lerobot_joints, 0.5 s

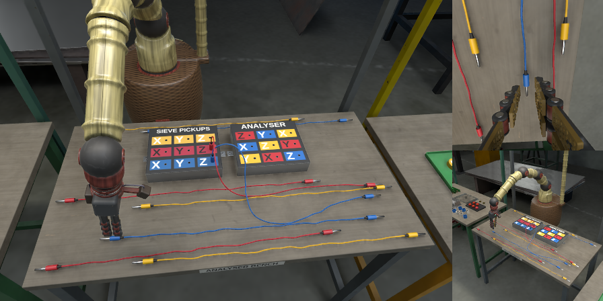R joints 3 42 18 61 -11 58 93, 776 -88 89, 1 -17 -99, 100 0 1, 24. Torso joints 187. Base. Camera 1169 145 809, -66 10 -75, 11 99 3
{"j1.pos": 3.4, "j2.pos": 41.6, "j3.pos": 17.9, "j4.pos": 61.3, "j5.pos": -11.1, "j6.pos": 58.4, "j7.pos": 92.6, "grip.pos": 18, "t1.pos": 187.4, "forward.pos": 0.0, "left.pos": 0.0, "turn_left.pos": 0.0}

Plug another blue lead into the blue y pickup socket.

{"j1.pos": 3.4, "j2.pos": 44.4, "j3.pos": 20.0, "j4.pos": 61.3, "j5.pos": -11.7, "j6.pos": 53.7, "j7.pos": 93.6, "grip.pos": 18, "t1.pos": 187.3, "forward.pos": 0.1, "left.pos": -0.2, "turn_left.pos": 0.0}
